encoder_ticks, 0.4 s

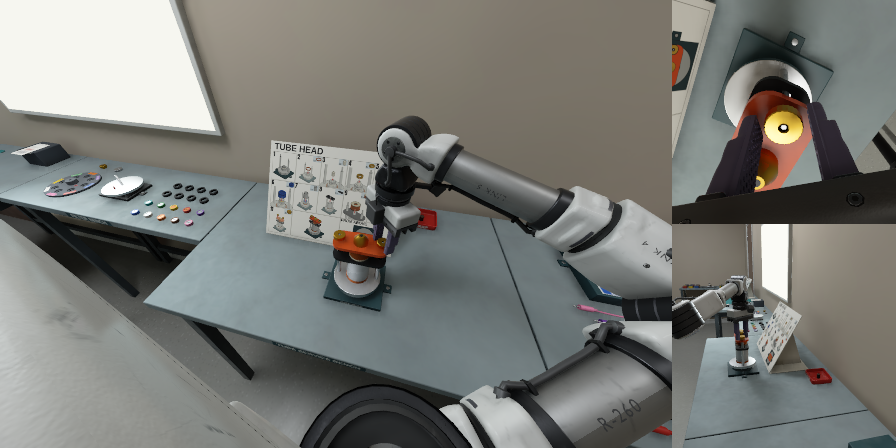R joints 48 105 -69 123 -66 99 118, 591 107 181, 0 0 -100, -62 -79 0, 36. Torso joints 598. Base. Camera 243 39 545, 65 35 -68, 47 -88 0
2594,3245,1265,3443,1303,3174,3385,36,598,0,0,2048

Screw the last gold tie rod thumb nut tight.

2586,3227,1274,3445,1291,3192,2786,36,598,0,0,2048
